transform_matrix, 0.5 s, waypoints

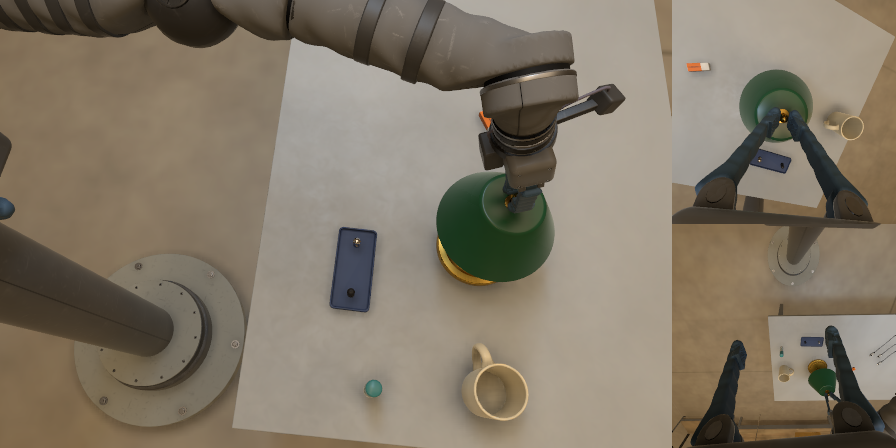R 327 -94 521, 0 0 -100, -19 98 0, 124. L 805 168 243, 29 -3 -96, 23 -97 10, 12. Camera 601 -130 874, -6 33 -94, 99 13 -1
right matrix: -0.982 -0.187 0.000 0.327 -0.187 0.982 0.002 -0.094 0.000 0.002 -1.000 0.521; gripper: 0.124
left matrix: 0.931 0.227 0.287 0.805 0.244 -0.969 -0.027 0.168 0.272 0.096 -0.957 0.243; gripper: 0.012

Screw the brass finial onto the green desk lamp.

right matrix: -0.982 -0.186 0.000 0.327 -0.186 0.982 0.002 -0.094 0.000 0.002 -1.000 0.521
left matrix: 0.497 -0.818 0.290 0.805 -0.850 -0.526 -0.026 0.168 0.174 -0.233 -0.957 0.240; gripper: 0.009
